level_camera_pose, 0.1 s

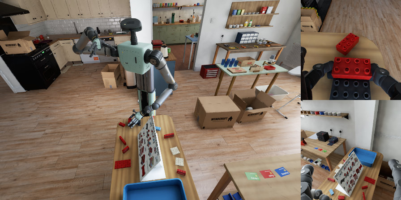R -342 313 1003, 56 29 -78, -81 -1 -59, 126, tips 0 -76 145, 23 102 130, 0 74 147, -23 102 130. L -239 1033 998, -83 55 -10, -9 4 100, 57, tips 0 40 145, 23 -81 144, 0 -34 146, -23 -82 144. Base. Camera 1883, -2 61 79, 100 3 0
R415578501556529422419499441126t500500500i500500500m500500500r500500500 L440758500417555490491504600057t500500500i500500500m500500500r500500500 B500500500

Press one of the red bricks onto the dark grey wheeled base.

R415578501556529422419499441125t500505500i500501499m500495500r500501499 L440759499417555490491504600042t500492499m500512498
